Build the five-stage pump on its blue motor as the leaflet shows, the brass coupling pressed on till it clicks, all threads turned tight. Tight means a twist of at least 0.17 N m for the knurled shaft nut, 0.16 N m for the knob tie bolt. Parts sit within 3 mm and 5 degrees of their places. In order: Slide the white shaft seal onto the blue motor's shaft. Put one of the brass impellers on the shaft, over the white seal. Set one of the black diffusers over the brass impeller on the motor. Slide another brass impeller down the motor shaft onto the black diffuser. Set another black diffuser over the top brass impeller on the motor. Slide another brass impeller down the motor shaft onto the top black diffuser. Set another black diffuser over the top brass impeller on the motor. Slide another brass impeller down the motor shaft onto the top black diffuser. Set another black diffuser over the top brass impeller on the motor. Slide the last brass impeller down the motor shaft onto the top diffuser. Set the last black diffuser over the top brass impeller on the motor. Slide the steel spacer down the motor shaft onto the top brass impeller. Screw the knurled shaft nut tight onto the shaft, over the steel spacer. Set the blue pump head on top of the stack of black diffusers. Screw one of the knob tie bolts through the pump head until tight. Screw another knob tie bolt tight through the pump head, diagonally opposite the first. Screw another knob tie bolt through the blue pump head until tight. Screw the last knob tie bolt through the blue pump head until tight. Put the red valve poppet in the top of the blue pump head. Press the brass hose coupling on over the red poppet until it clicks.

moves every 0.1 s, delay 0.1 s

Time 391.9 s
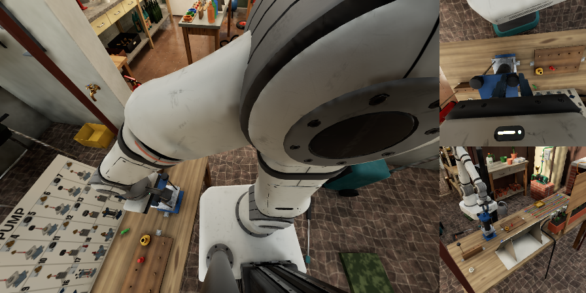C559 R445633278501600499466500406025e515513273

R495499502502556501500
R495500502502556500500
R496500503502556500500
R496499503501556500500
R497499503501556500500
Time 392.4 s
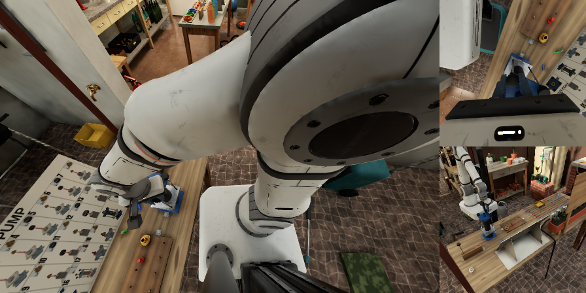C559 R444633278500600499401500483025e515513274

R497499503502555500500
R498499503501555500500
R499499503501556500500
R499499503501556499500
R499499502501556499500
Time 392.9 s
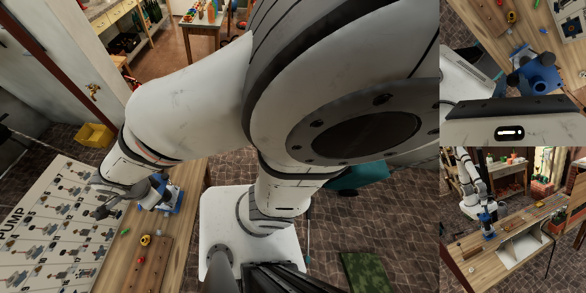C559 R444633278499600499435500576025e515513273

R500499502501552499500
R500499502500532500500
R500499501500511500500
hold
hold
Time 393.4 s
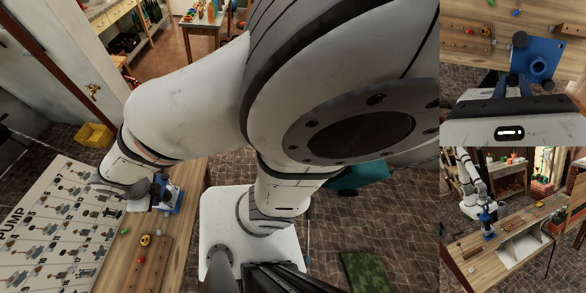C559 R444633279500600500490500600025e515514273

R500499501500500500510
hold
hold
hold
R500500500500496500500
R500500500500477500500
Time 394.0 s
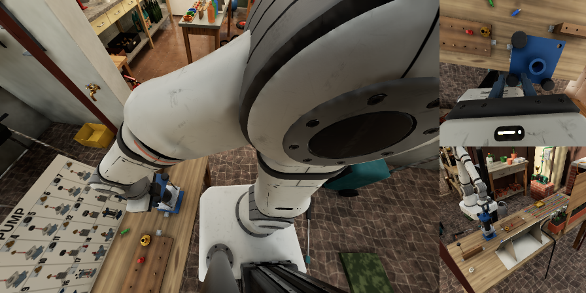C559 R444633279500600500490500599035e515513273

R500500500500456500500
R500500500500446500500
R500500500500445500500
R500500500500445500500
R500500500500445500500
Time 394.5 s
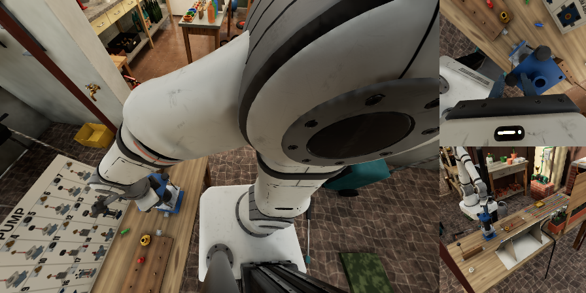C559 R444633279500600500418500558035e515514273

R500500500500444500500
R500500500500444500500
R500500500500445500500
R500500499499445500500
R500500500499445500500
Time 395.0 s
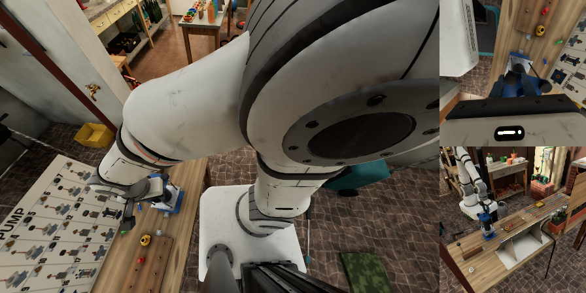C559 R443633279500600500409500458035e515514273

R500500500500445500500
R501500500500444500500
R500499500500444500500
R500499500500445500500
R500500500500445500500
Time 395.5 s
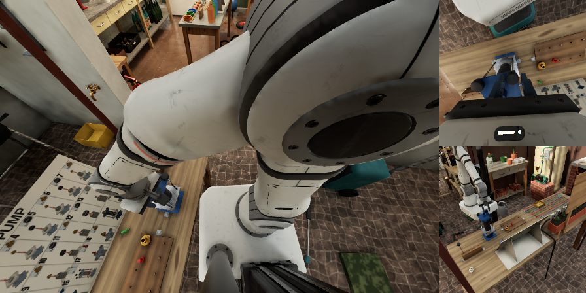C559 R443633279500600500490500400035e515513273

R500500500500445500500
R500500500500445500500
R500500500500444500500
R500500500500444500500
R500500500500445500500
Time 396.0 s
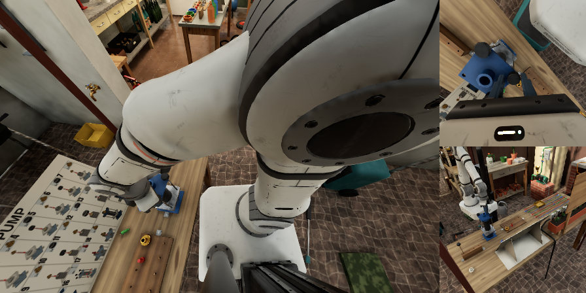C559 R444633279500600500581500442035e515514273

R500500500500445500500
R500500500500445500500
R500500500500444500500
R500499500500444500500
R500499500499445500500
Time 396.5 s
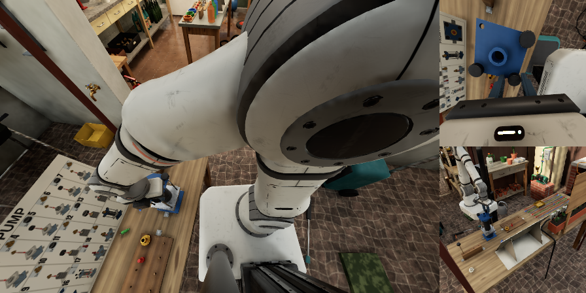C559 R443633279500600500595500531035e514514273

R500500500499445500500
R500500500500449500500
R500500500500468500500
R500500500500488500500
hold
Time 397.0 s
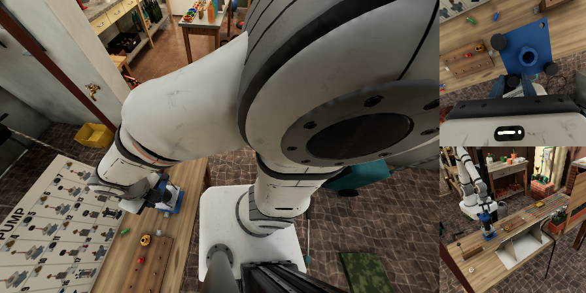C559 R443633278500600500535500594035e514514273

hold
R500500500500501500465
hold
hold
hold
